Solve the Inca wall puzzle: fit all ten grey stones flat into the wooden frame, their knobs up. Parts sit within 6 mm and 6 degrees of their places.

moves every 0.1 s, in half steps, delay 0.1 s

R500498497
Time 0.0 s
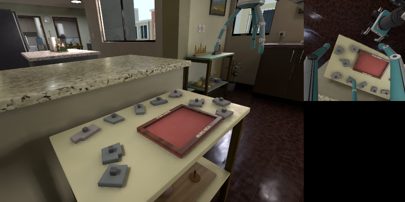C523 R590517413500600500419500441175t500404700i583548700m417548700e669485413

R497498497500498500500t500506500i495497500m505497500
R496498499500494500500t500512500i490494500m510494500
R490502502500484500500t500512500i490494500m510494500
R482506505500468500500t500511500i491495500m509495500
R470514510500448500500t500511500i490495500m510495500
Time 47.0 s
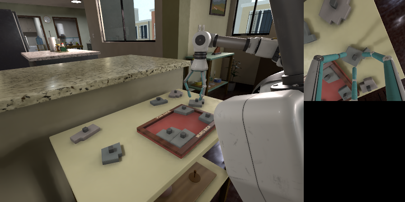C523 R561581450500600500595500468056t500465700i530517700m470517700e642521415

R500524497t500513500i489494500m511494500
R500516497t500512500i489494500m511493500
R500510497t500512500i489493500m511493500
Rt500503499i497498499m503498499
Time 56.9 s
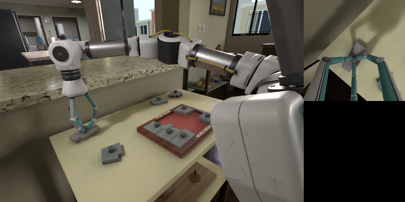C523 R430584385500600500586500449015t500488697i513506698m487506698e519511397

R541442498500470500500
R571448499500450500500
R596462499499434499500
R615476500499418499500
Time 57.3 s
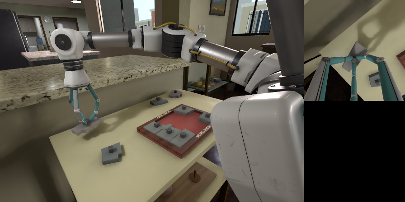C523 R435575385499600500592501461015t500488697i513506698m487506698e524505400

R626486500499410499500
R630492498500406500500
R633496498500406500500i484494494m516495494
R633496498499406499500
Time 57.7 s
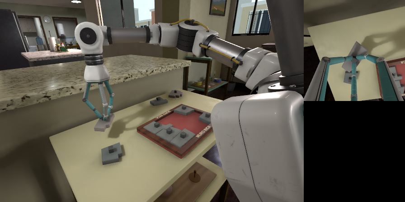C523 R454572385499600500600501508015t500488697i513506698m487506698e540502412

R632496499500406497500e603512552
R630498498500404497500e605512546
R630498498500404497500
R631498497500404497500
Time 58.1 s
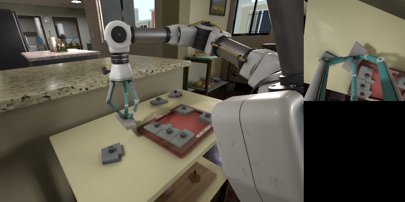C523 R475572386499600500582501557015t500488697i513506698m487507698e557504422

R632498499500404497500
R632496499499404499500
R632496499499406499500
R632496499500406497500e616534518
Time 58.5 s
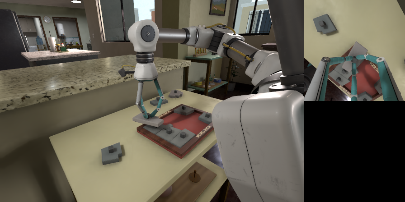C523 R496572386499600500541501591015t500488697i513506698m487507698e575507427

R630496498501406499500e620532511
R630496498501404499500e623528502
R630498498500404497500
R627498498500408497500
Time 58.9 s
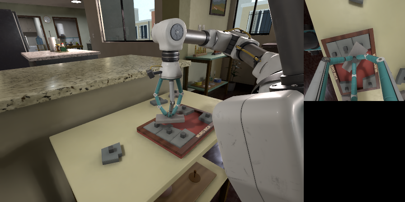C523 R518572386499600500490500599015t500488697i513506698m487507698e595512429

R620500497500412497500
R600506497499426499500
R578512497500442497500t500507498i483495494m517494494
R547520498500464497500e561522486
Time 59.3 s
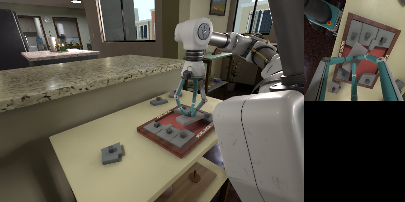C523 R538573386499600500444500583015t500488697i513506698m487507698e614518428

R525522497500480497500e537516491
R508520497
R503512497
R499506499
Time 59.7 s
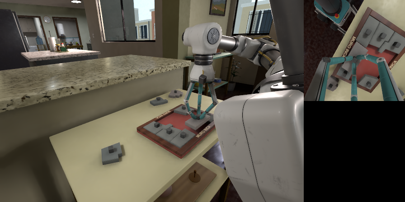C523 R544577386500600499431501572015t500488697i513507698m487507698e621521426

hold
hold
hold
R499498496
R499500496501500501500
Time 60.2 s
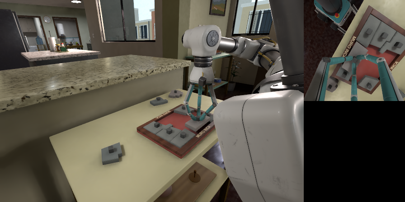C523 R544578386501600499431501572015t500488697i513507698m487507698e621521426

R499504496
R500508497
R500512497m518495494
R500516497
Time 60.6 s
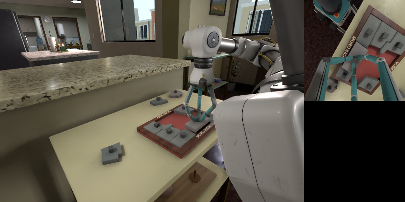C523 R544579386500600500431500572015t500488697i513507698m487507698e621522426

R501516496
R500512494
R501508493
R501506493
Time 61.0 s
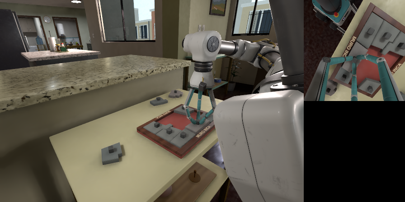C523 R544582386500600500431500572015t500488697i513507699m487507698e621523426

R500504494
R500504494
hold
hold
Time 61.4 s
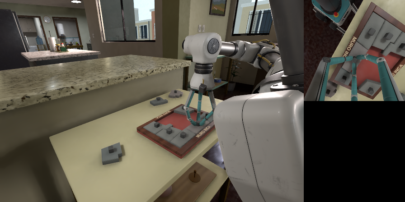C523 R544583385500600500431500572015t500488697i513507699m487507698e621524426

hold
Rt500504499i487496496m514496495
R500494497t500502500i495499499m505499499
R500484497t500499500i501500500m499500500
R503472500i501501500m499501500
R514462508t500498500i501501500m499501500
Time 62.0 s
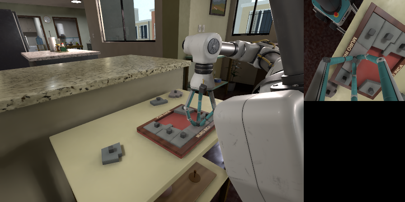C523 R544583385500600500431500572017t500487698i514507699m486508699e621524426

R530458521500502500500t500497500i501501500m499501500
R560466542500506500500t500493500i505503499m495503500
R587474565500508500500t500487501i510506500m490506500
R614486583500510500500t500483501i514508500m486508500
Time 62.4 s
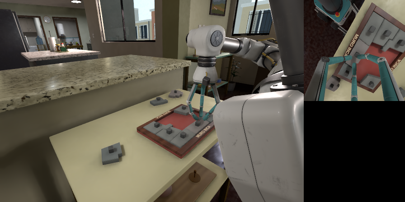C523 R547578387500600500431500572021t500485698i516508699m484509699e627523424

R630492596500512500500t500486502i511507501m489507501
R634496597501512499500t500492501
R630498593501512499500
R609504578501510499500m499501500
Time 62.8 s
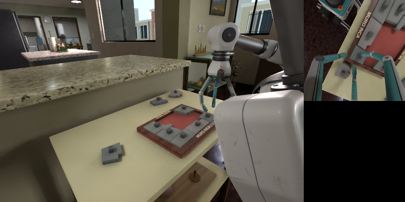C523 R567576403499600499436500577057t500465700i531517700m470518700e653529408

R584512560501508499500t500499500
R553518537
R529520519
R510518507501502499500
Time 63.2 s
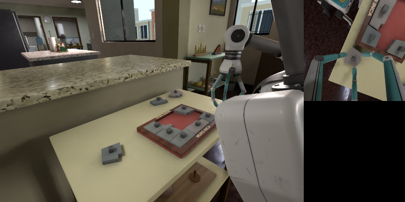C523 R583577414499600499440500580059t500464700i531518700m469518700e666532394

R501512501
hold
hold
hold
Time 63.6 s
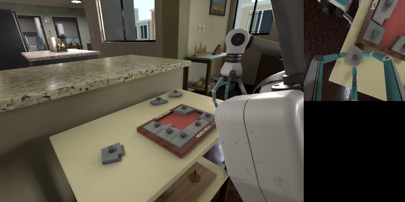C523 R584580415500600499441500580059t500464700i531518700m469518700e667532393

hold
R499508496t500506500i495497500m505497500
R499518496t500511500i490494500m510494500
R499524499t500512500i489494500m511494500
R499524499t500512500i489494500m511493500
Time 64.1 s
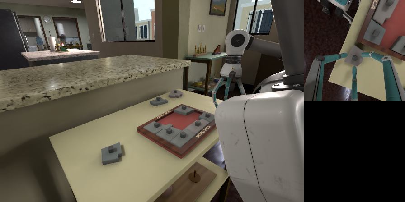C523 R584582415500600500441500580048t500470700i526515700m473516700e667532392

R499516499t500512500i489494500m511493500
R499510499t500512500i489494500m511493500
Rt500503499i495497498m505497498
Rt500504498i492496496m509495496
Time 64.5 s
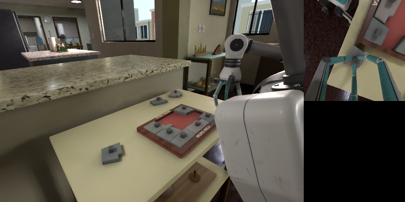C523 R584585416500600500441500580018t500486700i514508700m485508700e668532392

Rt500508496i486493493m515492493
Rt500510496i484492493m517492493
Rt500507497i487494495m514494495
Rt500504499i490496497m511496497
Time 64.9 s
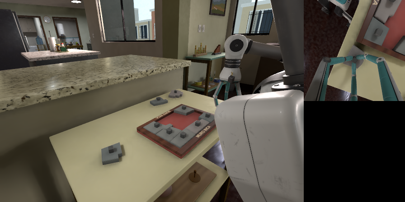C523 R584585416500600500441500580014t500488698i513505698m486506699e668532392

hold
Ri489497497
Rm511496496
hold
hold
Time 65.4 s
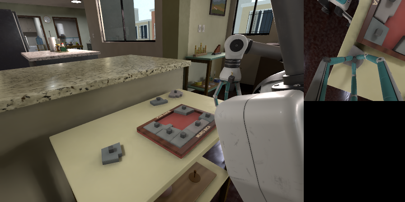C523 R584585416500600500441500580015t500488698i513506699m486506699e668532392

R500490497
R500480497
R499466496501502499500t500504498i489496496m511497496
R496452496501506499500
R486444495501516499500
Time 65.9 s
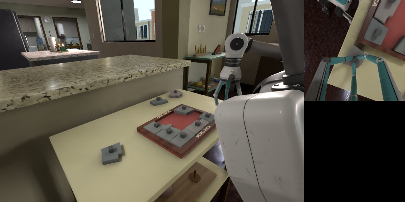C523 R584583416500600500441500580015t500488698i513506699m486506699e667532392

R473440493500530500500t500505498i487496495m513495495
R455448487500552500500t500507498i485495495m515494495
R439460485500570500500t500508498i483494494m517493494
R426474481500586500500e443484562
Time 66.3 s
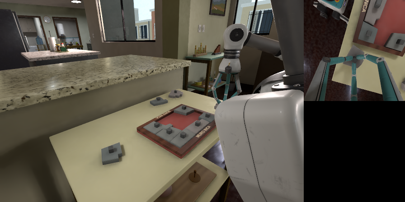C523 R582576415500600500449500586015t500488697i513506699m486506699e663531398

R421486481500594500500e439478560
R418492479500598500500
R418496479500600500500
R416496480500602500500
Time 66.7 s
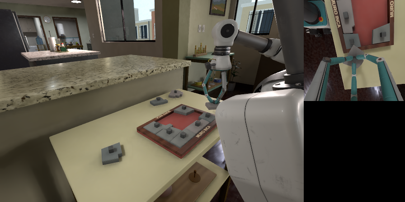C523 R569572412500600500500500600014t500489698i513506699m486506699e652528408

R418496479500602500500
R418496479501602501500
R418498479501600501500e427480541
R418496479501600501500e426476536
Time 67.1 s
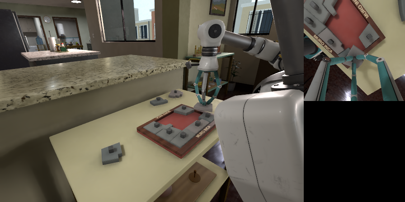C523 R556572409501600499553500585014t500489698i513506699m486506699e640525417

R418496479500600500500e423474534
R416496477500600500500e421478532
R418496479500602500500e420478528
R416496480501602501500e420482525
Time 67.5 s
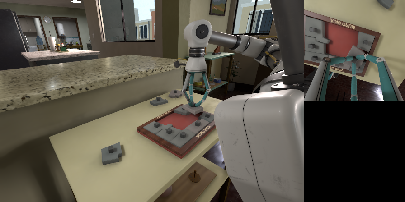C523 R542572407500600499590500544014t500489698i513506699m486506699e626521424

R416494480501602501500e421478521
R418496479501600501500e420478517
R418498479501600501500e422478514
R420498479501598501500i482494493m518494494e424478510
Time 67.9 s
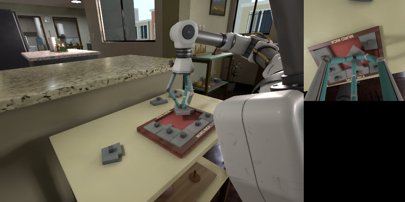C523 R529572404500600500599500489014t500489698i513506699m486506699e612516428

R425498480501592501500e429478507
R438504484500578500500
R452512487499560501500
R469520492499538501500
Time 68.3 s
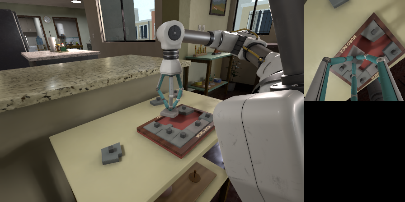C523 R517573401500600500581500442014t500489698i513506699m486507699e600512429

R484524493501520501500
R493520496
R497514497500504500500
hold
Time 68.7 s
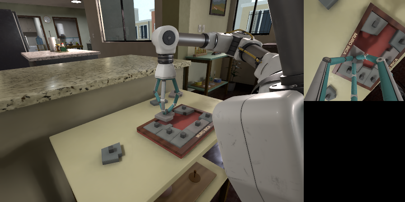C523 R513577400500600500570500429014t500489698i513506699m486507699e596513430

hold
hold
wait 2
R499500496
R499504496
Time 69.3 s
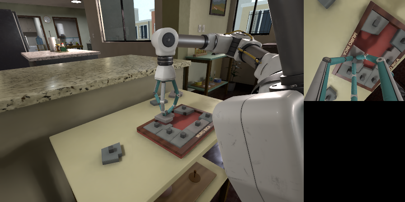C523 R512578400500600499569500428014t500489698i513506699m486507699e596514430

R499510496
R499512496
R499516496t500506497i482495493m518494493
R497514497
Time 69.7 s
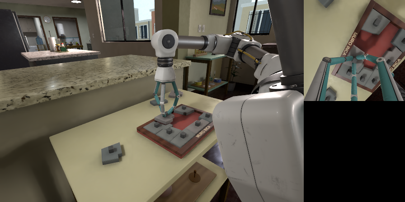C523 R512579400500600499569500428014t500489698i513506699m486507699e596515430

R497514497
R494510497t500506498
R493506496t500505499m519495493
R493504496
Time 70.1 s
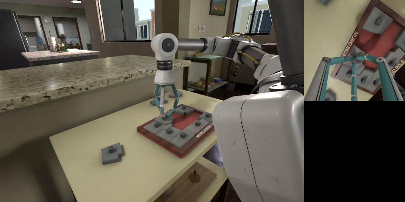C523 R512582400500600499569500428014t500489697i512507698m486507699e595516430

R496502496
Ri481495493
hold
R500498497
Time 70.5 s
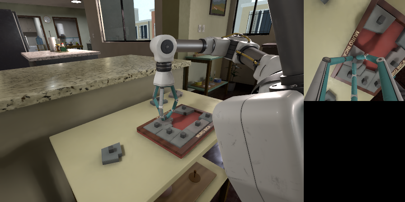C523 R511583400500600499569500428014t500489698i513506699m487507699e594516430

hold
hold
Rt500503499i490497497m509497497
R500492497t500501500i500500501m501500500
R499482496t500499500i501501500m499501500
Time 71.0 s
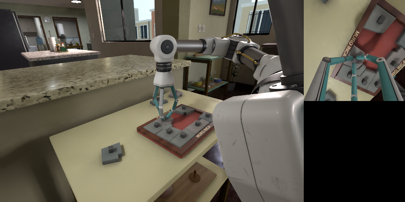C523 R511583400500600499569500428014t500489698i513507699m486507699e594516430

R497472494t500498500i501501500m499501500
R488462486503502500500t500497500i501501499m499501500
R477458475501506499500t500497500i501501499m498501500
R453464454501512499500t500490501i507504500m493504500e442468494
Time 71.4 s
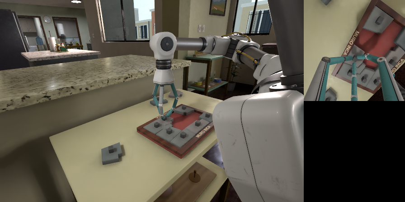C523 R511580399500600499569500428019t500486698i515508699m485508699e594515430

R433474435500516500500t500484501i512507500m488507500
R412486415500522500500t500482501i514509500m486508500
R401492404500526500500t500488501i510506501
R395498398500528500500
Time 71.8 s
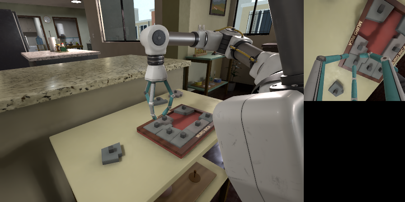C523 R502576391500600500564500423048t500470699i526515699m473515699e581509429

R394498394501528501500m499501500
R394498394501528501500t500499500
R394498394501528501500e373480444
R397498397499528501500e380480437
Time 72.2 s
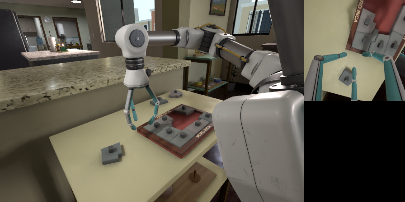C523 R485575375501600500551500414059t500464700i532518700m469518699e558506423

R402500402499526501500e392486437
R418506418499522501500e411496445
R438512437501516501500e429508456
R460518461501510501500e457514475
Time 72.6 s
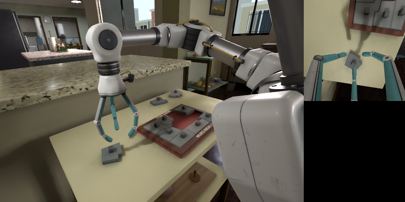C523 R469576359501600500537500407060t500464700i532518700m469518699e539503412

R478520476e477514489
R490518490
R497512494
R500506497
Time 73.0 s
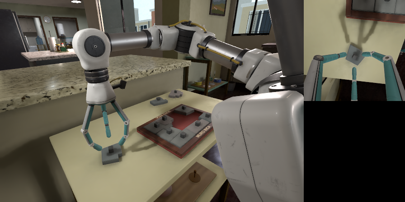C523 R463579354501600501533500406060t500464700i532518700m469518699e533504408

hold
hold
hold
R501510499t500503500i497499500m502499501
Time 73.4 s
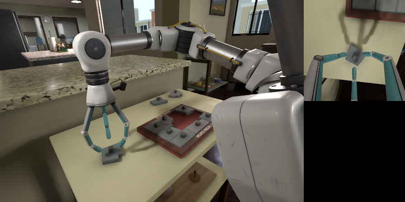C523 R463580354500600500533500406060t500464700i532518700m469518699e533504408

R501520499t500509500i492496500m507496501
R501528499t500512500i489494500m510494500
R500526500499500501500t500512500i489493500m511494500
R499518499t500512500i489493500m511494500
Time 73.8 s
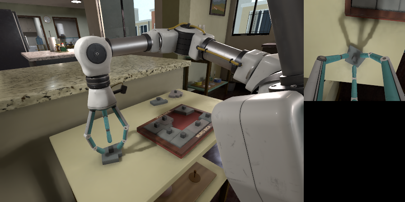C523 R463583354500600500533500406039t500474700i522513700m477513700e533506409

R500510497t500512500i489493500m511494500
R500504497t500503499i498499499m503499499
Rt500505498i493496497m507496497
Rt500508497i487493495m512493495
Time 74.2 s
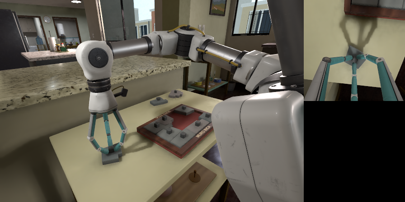C523 R463585354500600500533500406018t500485699i514507700m486508699e533507409

Rt500513496i482491494m517491494
Ri483491494
Rm517492494
Ri483492493
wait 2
R500490497
R500482497
R501466499
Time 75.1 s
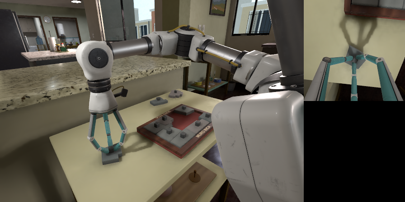C523 R463585354500600500533500406013t500489698i512506699m488506699e533507410

R506454503501504499500
R519444515501510499500
R534444531500520500500
R560450553500532500500
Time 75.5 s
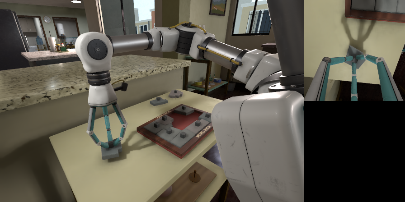C523 R464579355500600500532500405013t500489698i512506699m488506699e535504409

R585462574500542500500
R602474590500552500500
R610486599500556500500
R613494602501558499500
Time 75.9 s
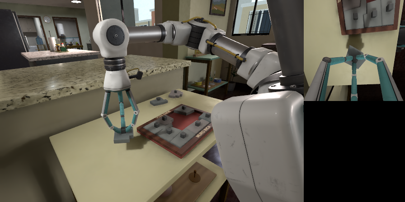C523 R476573366500600500512500401013t500489698i512506699m488506699e549501417

R615496603500560497500e646504544
R616498601500560497500
R616496601500560497500i482493493m518493493
R616498601501560499500
